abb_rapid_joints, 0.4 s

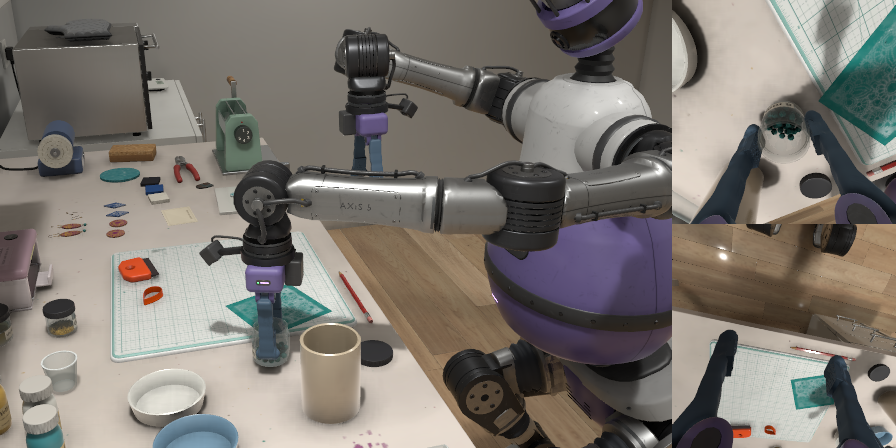R joints 107 16 -85 91 -72 98 -101, 443 -23 155, -2 3 -100, 3 100 3, 100. L joints 95 19 -94 43 95 -91 4, 669 241 41, 0 0 -100, -34 -94 0, 49. Torso joints 26. Camera 816 1085 570, -25 -88 -39, -96 28 0
T_ROB_R: MoveAbsJ [106.9,16.1,-85.1,91.2,-72.0,97.6,-100.9], vmax, fine, tool0;
T_ROB_R: g_MoveTo 100.0;
T_ROB_L: MoveAbsJ [95.1,19.4,-94.4,43.1,95.1,-91.4,4.0], vmax, fine, tool0;
T_ROB_L: g_MoveTo 48.5;
Set_torso [26.0];

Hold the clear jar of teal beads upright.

T_ROB_R: MoveAbsJ [98.8,24.9,-80.1,95.1,-64.7,85.9,-86.3], vmax, fine, tool0;
T_ROB_R: g_MoveTo 96.0;
T_ROB_L: MoveAbsJ [99.4,21.1,-92.1,48.1,95.5,-96.6,7.5], vmax, fine, tool0;
T_ROB_L: g_MoveTo 38.3;
